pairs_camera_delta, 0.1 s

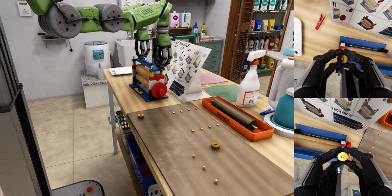R 75 -171 1009, 2 91 40, 63 31 -72, 0, tips 19 -8 146, 18 8 146, -18 7 145, -18 -5 145. L -27 -260 1217, 1 92 40, 55 32 -77, 0, tips 19 7 145, 18 -8 146, -18 -9 145, -18 7 145. Base. Camera 443, -1 -91 -40

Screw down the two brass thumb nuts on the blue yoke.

R: position x=-1 y=+0 z=+0 rotation rx=-0.4 ry=-24.3 rz=-10.7 grip=+13 thumb thumb_x=+0 thumb_y=-6 thumb_z=+1 index index_x=+0 index_y=+8 index_z=+1 middle middle_x=+0 middle_y=+10 middle_z=+1 ring ring_x=+0 ring_y=-13 ring_z=+2 | L: position x=-1 y=+0 z=-1 rotation rx=-0.4 ry=-24.7 rz=-10.9 grip=+15 thumb thumb_x=+0 thumb_y=+7 thumb_z=+1 index index_x=+0 index_y=-9 index_z=+1 middle middle_x=+0 middle_y=-6 middle_z=+1 ring ring_x=+0 ring_y=+6 ring_z=+1 | base forward=+0 left=+0 turn_left=+0.0
